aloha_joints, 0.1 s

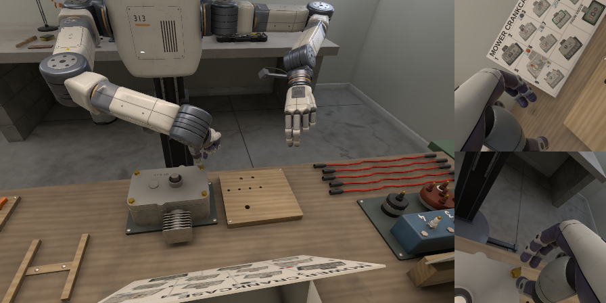R joints 79 -3 -90 56 120 -93 -104, 462 102 144, -5 2 -100, -95 30 6, 19, tips 15 29 124, 24 64 125, 6 64 125, -10 40 66, -21 39 60. L joints 87 93 -99 127 51 -34 24, 491 361 217, 32 10 -94, -87 44 -25, 50, tips 15 -15 124, 24 -79 126, 6 -79 125, -10 -40 66, -21 -39 60. Torso joints 784. Base. Camera 991 80 604, -76 14 -63, 16 99 3
[1.526, 1.617, -1.724, 2.220, 0.896, -0.598, 0.424, 0.52, 0.015, -0.015, 0.124, 0.024, -0.079, 0.126, 0.006, -0.079, 0.125, -0.010, -0.040, 0.066, -0.021, -0.039, 0.060, 1.376, -0.060, -1.579, 0.981, 2.093, -1.628, -1.808, 0.20, 0.015, 0.029, 0.124, 0.024, 0.064, 0.125, 0.006, 0.064, 0.125, -0.010, 0.040, 0.066, -0.021, 0.039, 0.060, 0.784, 0.000, 0.000, 0.000]

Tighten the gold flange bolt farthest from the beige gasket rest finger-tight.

[1.526, 1.616, -1.724, 2.221, 0.894, -0.599, 0.426, 0.52, 0.015, -0.015, 0.124, 0.023, -0.080, 0.126, 0.006, -0.080, 0.125, -0.010, -0.040, 0.065, -0.021, -0.039, 0.059, 1.379, -0.071, -1.584, 0.978, 2.084, -1.649, -1.831, 0.20, 0.015, 0.029, 0.124, 0.024, 0.064, 0.125, 0.006, 0.064, 0.125, -0.010, 0.040, 0.066, -0.021, 0.039, 0.060, 0.784, 0.000, 0.000, 0.000]
